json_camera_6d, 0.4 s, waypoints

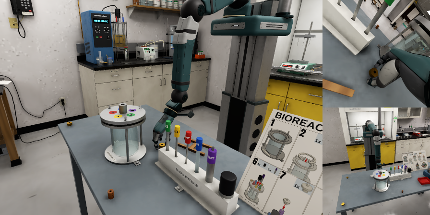R 3 169 868, -2 94 35, -77 21 -61, 25, tips 15 19 124, 16 74 125, 6 43 74. Base. Camera 478, 1 -94 -35
{"arm": {"position": [0.003, 0.169, 0.868], "rotation": [0.642, 0.276, -0.715, -0.766, 0.213, -0.606], "gripper": 0.025, "thumb": [0.015, 0.019, 0.124], "index": [0.016, 0.074, 0.125], "middle": [0.006, 0.043, 0.074]}, "base": [0.000, 0.000, 0.000]}

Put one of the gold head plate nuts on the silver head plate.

{"arm": {"position": [0.003, 0.169, 0.868], "rotation": [0.641, 0.277, -0.715, -0.767, 0.212, -0.605], "gripper": 0.016, "thumb": [0.015, 0.025, 0.124], "index": [0.016, 0.069, 0.125], "middle": [0.006, 0.043, 0.075]}, "base": [0.000, 0.000, 0.000]}
